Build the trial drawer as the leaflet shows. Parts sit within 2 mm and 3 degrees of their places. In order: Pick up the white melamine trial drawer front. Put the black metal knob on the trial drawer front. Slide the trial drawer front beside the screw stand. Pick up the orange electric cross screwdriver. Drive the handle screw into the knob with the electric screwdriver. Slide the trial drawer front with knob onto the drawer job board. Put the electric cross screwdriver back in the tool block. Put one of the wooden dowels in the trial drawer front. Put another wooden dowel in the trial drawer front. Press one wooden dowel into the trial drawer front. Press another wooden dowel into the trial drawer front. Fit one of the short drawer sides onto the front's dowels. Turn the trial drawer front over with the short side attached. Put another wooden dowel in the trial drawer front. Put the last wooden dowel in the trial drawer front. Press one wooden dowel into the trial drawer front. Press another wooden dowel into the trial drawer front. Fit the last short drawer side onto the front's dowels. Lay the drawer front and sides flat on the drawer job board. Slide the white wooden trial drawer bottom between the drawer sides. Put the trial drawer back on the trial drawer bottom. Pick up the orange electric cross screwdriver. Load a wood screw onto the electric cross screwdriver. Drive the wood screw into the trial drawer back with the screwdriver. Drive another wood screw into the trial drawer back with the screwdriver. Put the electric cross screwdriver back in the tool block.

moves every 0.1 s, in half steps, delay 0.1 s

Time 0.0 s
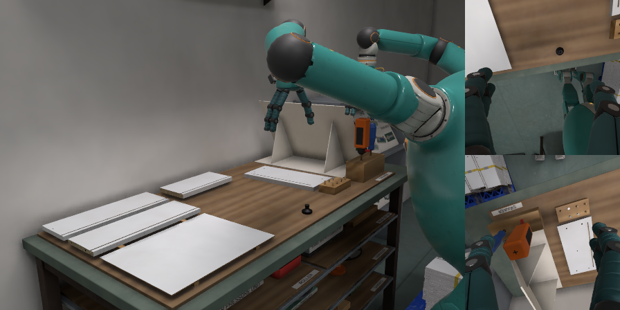C514 R611553612499600500419499442126t500425646i512574647m488574647e682508634 L539551536501600501582499558126t500575645i512426647m488426647e528507463

hold
R499492498e492520506 L500488500503500501500
R501476497503500501500e482544510 L503458503507502506500e501484497
R502470499e476548506 L506434508510504509500e497482503
R500478500500500500500e476546499 L506444515509504507500e491492515
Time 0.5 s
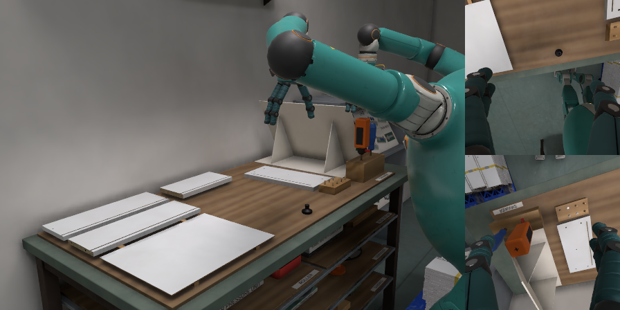C514 R611549612498600501419499442126t500425646i512574647m488574647e680513635 L539544536497600504582500557126t500575645i512426647m488426647e528506463

R499506503e477554501 L499496509502502499500e477542527
R497508503499500498500e486532502 L491548493487496490500e475556519
L490554487486494488500e483546511
R499496498500500500500 L496526491493496494500
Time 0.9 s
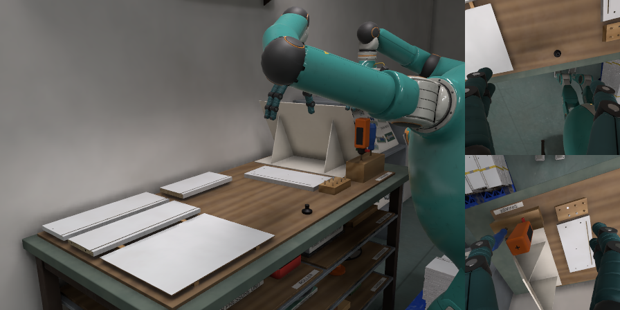C514 R611549612499600500419499442126t500425646i512574647m488574647e676522635 L539545537499600502582499557126t500575645i512426647m488426647e525509466

hold
E497501
E479506
E450514
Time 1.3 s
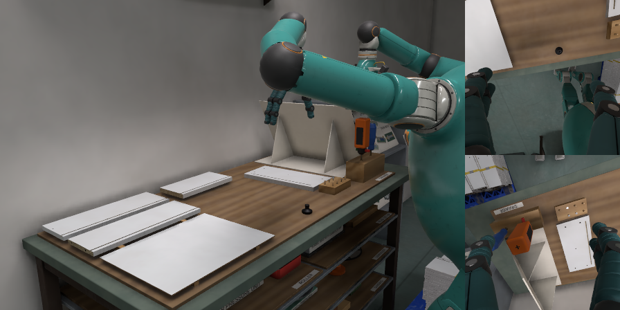C514 R611549612499600500419499442126t500425646i512574647m488574647e675521635 L539546536500600501581499558126t500575645i512426647m488426647e524511466

E422522
R500500500 E410526
E420523
E448515
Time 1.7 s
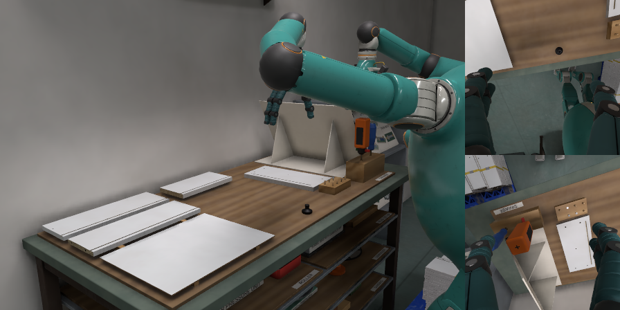C514 R611549612499600500419499442126t500425646i512574647m488574647e675522635 L539546536500600501581499558126t500575645i512426647m488426647e524511466

hold
hold
hold
hold
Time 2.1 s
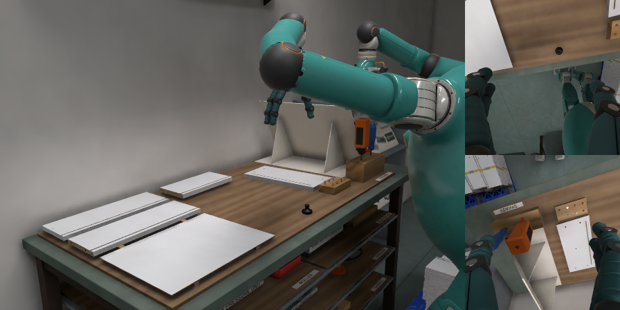C514 R611549612499600500419499442126t500425646i512574647m488574647e675522635 L539546536500600501581499558126t500575645i512426647m488426647e524511466

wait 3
Lt500505498i500495498m500495498
Lt500514492i500486493m500486493
Lt500522484i500477486m500477486
Lt500522482i500476484m500476484
Lt500516486
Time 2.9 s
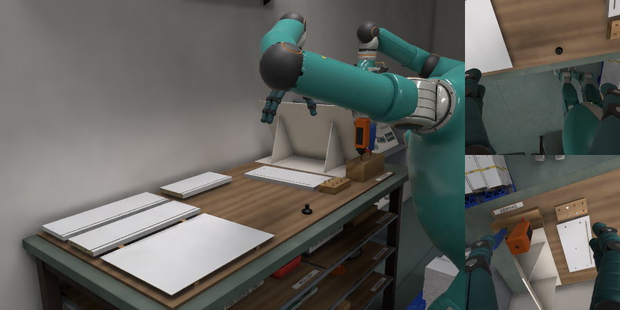C514 R611549612499600500419499442126t500425646i512574647m488574647e675522635 L539546536500600501581499558126t500590636i512411639m488411639e524511466

hold
Lt500503497
hold
L500504506t500496504i500504503m500504503
L504524541501504493500t500488510i500513508m500513508
